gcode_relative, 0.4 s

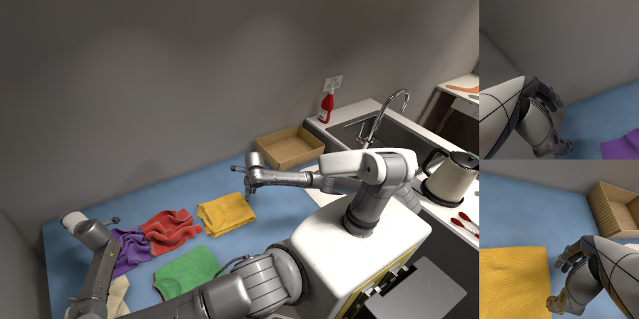R 598 -97 89, -25 23 -94, 70 -63 -34, 53, tips 13 16 134, 25 85 136, 7 85 135, -11 86 132. L 693 584 166, 34 15 -93, -86 -35 -37, 59, tips 12 -13 134, 25 -89 136, 7 -88 135, -11 -90 131. Base. Camera -120 446 1081, 63 -42 -66, -52 -85 5

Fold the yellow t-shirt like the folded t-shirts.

T1 G91 G1 X-0.5 Y1.4 Z-4.8 A-0.4 B-0.6 C-15.1 S51.3
T1 M100 (thumb) 0.2 1.3 0.0
T2 G91 G1 X6.4 Y14.3 Z-6.1 A0.5 B-1.5 C1.7 S59.7
